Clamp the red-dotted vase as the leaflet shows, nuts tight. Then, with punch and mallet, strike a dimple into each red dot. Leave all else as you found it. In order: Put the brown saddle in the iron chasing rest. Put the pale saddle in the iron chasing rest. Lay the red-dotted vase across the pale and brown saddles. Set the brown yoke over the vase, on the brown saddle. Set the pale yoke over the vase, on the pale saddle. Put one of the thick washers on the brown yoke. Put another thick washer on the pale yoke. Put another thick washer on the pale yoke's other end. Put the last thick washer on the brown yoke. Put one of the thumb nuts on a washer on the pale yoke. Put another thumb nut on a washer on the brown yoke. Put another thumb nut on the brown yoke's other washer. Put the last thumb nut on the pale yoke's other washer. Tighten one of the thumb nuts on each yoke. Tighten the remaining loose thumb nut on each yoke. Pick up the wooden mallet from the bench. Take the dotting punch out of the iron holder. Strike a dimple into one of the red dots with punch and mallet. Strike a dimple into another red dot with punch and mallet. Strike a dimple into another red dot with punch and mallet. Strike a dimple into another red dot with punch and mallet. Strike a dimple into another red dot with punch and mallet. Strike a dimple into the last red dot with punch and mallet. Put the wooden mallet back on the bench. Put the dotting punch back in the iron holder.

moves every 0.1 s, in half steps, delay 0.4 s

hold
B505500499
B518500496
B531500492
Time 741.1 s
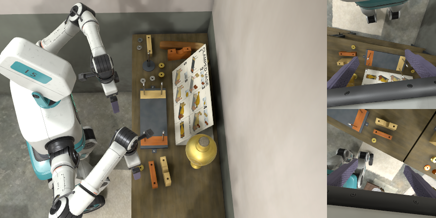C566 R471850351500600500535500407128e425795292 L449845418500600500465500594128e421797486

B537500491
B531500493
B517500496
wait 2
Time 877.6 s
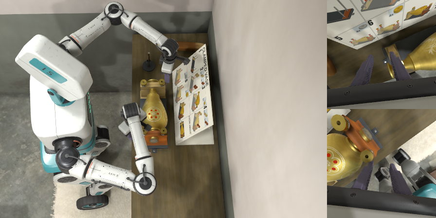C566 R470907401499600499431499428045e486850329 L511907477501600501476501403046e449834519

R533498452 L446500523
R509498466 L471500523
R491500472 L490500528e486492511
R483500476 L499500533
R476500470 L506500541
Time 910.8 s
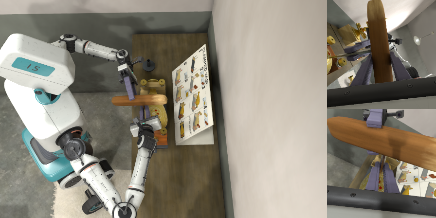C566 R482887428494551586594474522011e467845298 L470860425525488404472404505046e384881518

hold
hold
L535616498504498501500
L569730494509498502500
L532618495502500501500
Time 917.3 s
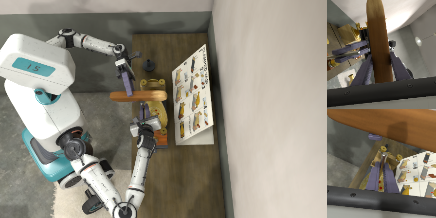C566 R482887428495551586594474521012e467845298 L472869424523487404471405506046e386885514

hold
L502498501
hold
R498494499 L500496497
R497490500 L501496496
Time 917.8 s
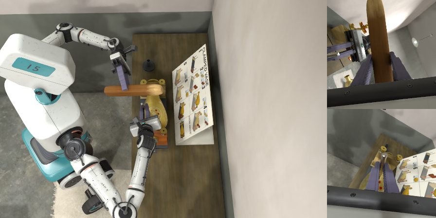C566 R482887428495551586594474521011e467845298 L466847425524487404473404506046e384874522

R498490499496500499500 L501496496
R500494497491502498500 L500498497
R501496496490502497500
R501496496488502498500
R503500497493502499500
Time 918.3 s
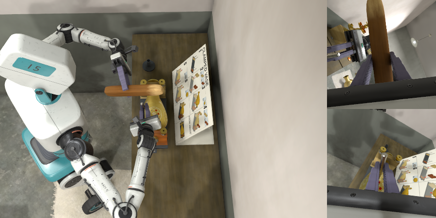C566 R482886428495551586594474521011e467845298 L466846424524487404472404506046e384874522

R503508500
R503512500
R501508498
hold
hold
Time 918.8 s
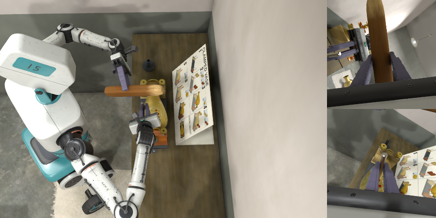C566 R483886427497558581594475521011e469844299 L466846424524487404472404506046e385874522

L534616502504498501500
L567730503509498502500
L529612505502500501500
L467390509500498500500
L452330508502498507500
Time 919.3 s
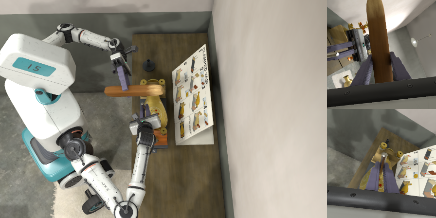C566 R483887427497558582594474521011e469844299 L466848424524487404472404505046e385874522

L464386494
L493470489497502497500
R502500501 L502496494
hold
hold
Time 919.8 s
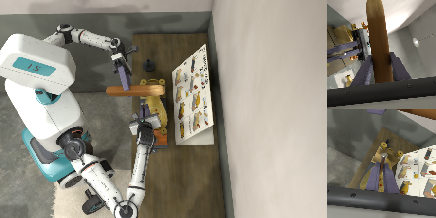C566 R483887427497558581594475521011e469844299 L466847426525489404473404504046e384876522

hold
L536616501504498501500
L567730500507498503500e515582443
R502502501 L530614501e504540473
L468390510502498501500e483448540
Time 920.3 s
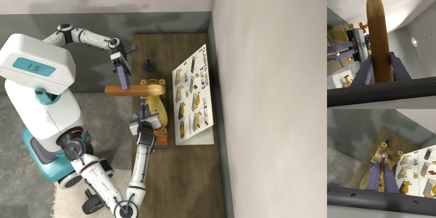C566 R483887427497558581594475521011e469844299 L466846425524487404472404506046e385875522

L454330509502498507500
L465386492
L493468487
L502494491497502497500
hold
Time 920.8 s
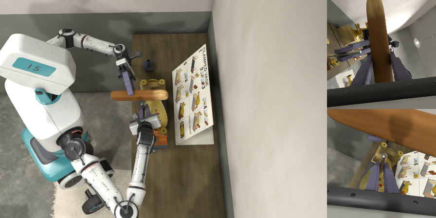C566 R483887427497558581594475522011e469844299 L467850426525489404474404504046e384875522

hold
L502498494
L509518489503498500500
L533614501504498501500
L555714518504498501500
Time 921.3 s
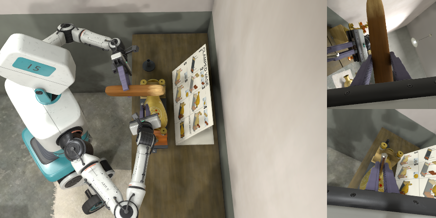C566 R483887427497558581594475521011e469844299 L466846424524488404473404506046e385874522

L528624513
L480420489502498501500
L464334481
L463358485501502498500
L484454495
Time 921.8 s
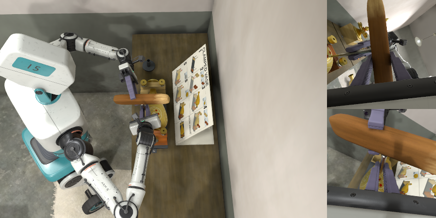C566 R483887427497558581594475521011e469844299 L472869425522485404469405508046e386884515

hold
L502498501
hold
L500502500
L522582508500500500500e497534485
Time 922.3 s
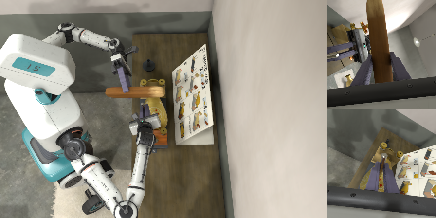C566 R483887427497558581594475521011e469844299 L467846422524490404473404504046e386873521

L549694519504498501500
L543674517
L493474497500500500500
L467350484508496509500
L461336484502500501500
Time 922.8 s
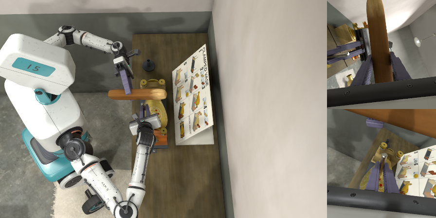C566 R483887427497558582594474521011e469844299 L470859424524490403473404503046e386876520

L477434494
L499490502
hold
hold
hold
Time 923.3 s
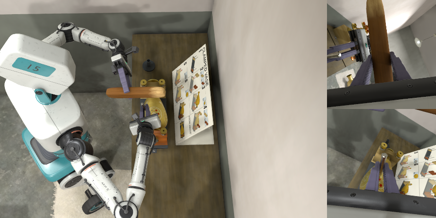C566 R483887427497558582594474521011e469844299 L466847422525491404474404502046e386873522

L530614511500500500500
L558728521503500500500
L530634511
L480422489503496503500e495454532
L464338481510496510500
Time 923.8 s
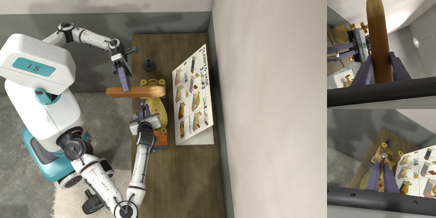C566 R483887427497558581594474521011e469844299 L469855424525490404473404503046e386877519

L463362485
L485456496
hold
hold
L528612510500500500500
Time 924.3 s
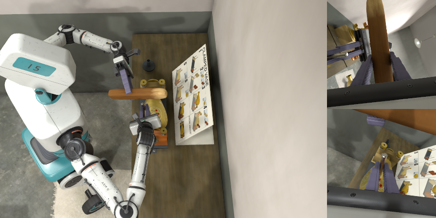C566 R483887427497558582594475521011e469844299 L467847422525491404473404502046e386872522

L558728521503500500500
L532636511
L481424492504496501500
L461340484510496510500
L463362488
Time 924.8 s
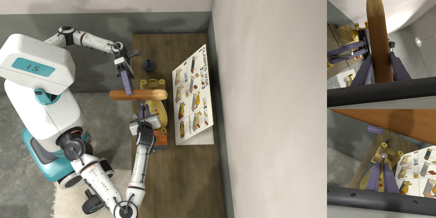C566 R483887427497558581594475521011e469844299 L472868425523488403473404505046e386884515

L485456496
hold
hold
L531612507500500500500
L560726515503498500500
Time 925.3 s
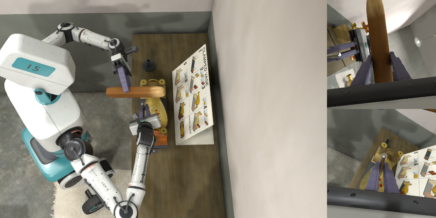C566 R483887427497558582594474521011e469844299 L467847423525491404474404502046e386873522

L531634510
L480426496504498501500e492454535
L462340493510498510500
L462362493
L484456497
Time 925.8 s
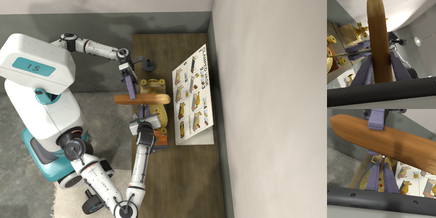C566 R483887427497558581594475521011e469844299 L472869425522484404469405509046e386885514

hold
hold
R500496500 L503494490500498500500
R500492500 L505490484502498501500
R499494504496502499500 L503492487
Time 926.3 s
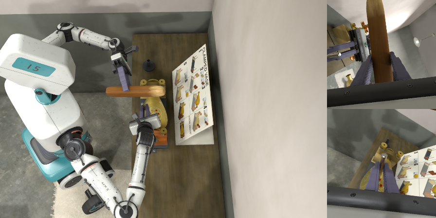C566 R483887427497558581594475521011e469844299 L467847424524490403473404503046e385873522

R501502508490502500500
R502506507
R503504503
hold
R501502498500502500500
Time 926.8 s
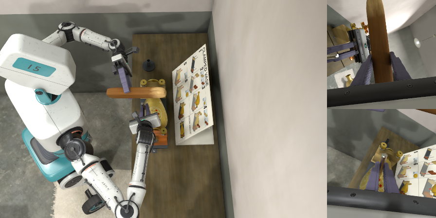C566 R483887428498561579595475521011e471843301 L467846421525491404474403503046e387872522

hold
hold
L531610507
L558720514
L535648508
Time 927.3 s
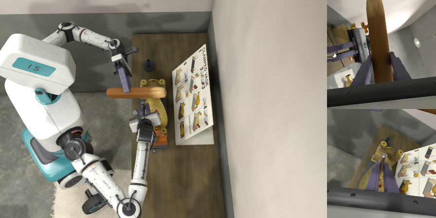C566 R483887429498561579595475521011e471843301 L467846422525491404474403503046e387872522

L485438493
L464344487
L460348489
L480444496
hold
